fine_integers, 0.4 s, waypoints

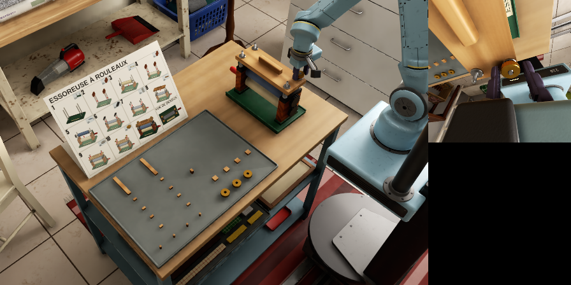R 399 129 208, 0 0 -100, -15 -99 0, 36. Base. Camera -169 1056 1168, 45 -43 -78, -69 -72 0
39919,12864,20814,-31292,2317,0,3608,0,0,0

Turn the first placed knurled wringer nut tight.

38528,12377,20802,-29159,-11611,32,3607,1,12,0
